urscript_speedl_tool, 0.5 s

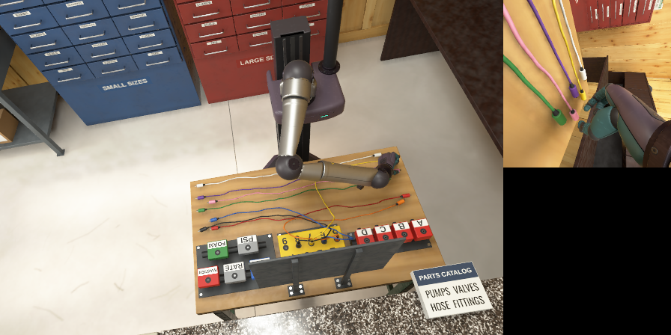R 455 1369 759, 70 71 9, -12 0 99, 12, tips 15 28 124, 16 65 125, 6 43 74, -10 40 66, -21 39 60. Base. Camera 1408, -10 86 50, 99 12 0

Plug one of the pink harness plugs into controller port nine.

speedl(in_tool([0.027, 0.000, 0.026, 0.00, -0.07, 0.00]), a=5)
rq_move(223)
set_thumb([0.000, 0.000, 0.000])
set_index([0.000, 0.000, 0.000])
set_middle([0.000, 0.000, 0.000])
set_ring([0.000, 0.000, 0.000])
set_little([0.000, 0.000, 0.000])
set_base([0.000, 0.000, 0.000])
